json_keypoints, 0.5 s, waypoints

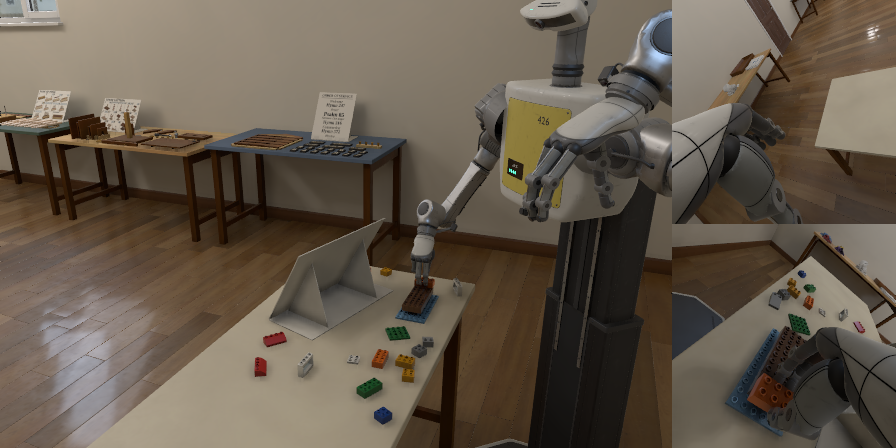R 116 -505 70, 0 -1 -100, 67 74 -1, 26, tips 15 28 134, 26 70 135, 7 71 135, -12 47 60. L 401 450 667, 0 0 -100, -100 0 0, 104, tips 9 10 133, 25 -112 135, 6 -113 135, -11 -113 131. Base. Camera 940 1059 917, -29 -89 -34, -95 32 -2
{"right": {"points": [115.7, -504.1, 189.5, 100.1, -522.0, 69.7, 131.0, -488.1, 69.4], "thumb": [14.9, 28.3, 134.1], "index": [26.1, 70.2, 135.3], "middle": [6.9, 70.6, 134.9], "ring": [-11.6, 47.0, 60.1]}, "left": {"points": [400.9, 450.1, 786.7, 339.4, 449.9, 666.5, 463.1, 449.9, 666.9], "thumb": [8.8, 10.0, 133.1], "index": [24.9, -112.4, 134.9], "middle": [6.5, -112.6, 135.3], "ring": [-11.3, -113.2, 131.3]}, "base": [0.0, 0.0, 0.000]}

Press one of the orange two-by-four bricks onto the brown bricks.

{"right": {"points": [116.8, -502.6, 181.0, 107.0, -514.1, 61.0, 127.5, -491.6, 61.1], "thumb": [18.9, 61.0, 122.0], "index": [24.1, 55.8, 131.2], "middle": [5.9, 57.2, 129.7], "ring": [-11.6, 47.1, 60.1]}, "left": {"points": [400.9, 450.1, 786.7, 339.4, 449.8, 666.5, 463.1, 449.8, 666.9]}, "base": [0.1, 0.0, 0.000]}
